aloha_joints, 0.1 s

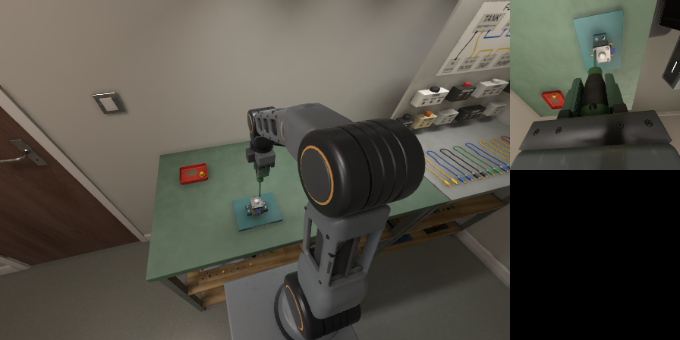R joints -1 7 112 0 61 89, 446 9 234, 0 0 -100, -100 -4 0, 31. Torso joints 567. Base. Head -15 47. Camera 17 146 714, 66 -18 -73, -26 -97 0
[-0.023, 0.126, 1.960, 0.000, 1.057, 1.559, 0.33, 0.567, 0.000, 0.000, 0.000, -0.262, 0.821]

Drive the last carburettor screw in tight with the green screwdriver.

[-0.026, 0.130, 1.955, -0.002, 1.059, 1.046, 0.25, 0.567, 0.000, 0.000, 0.000, -0.262, 0.821]
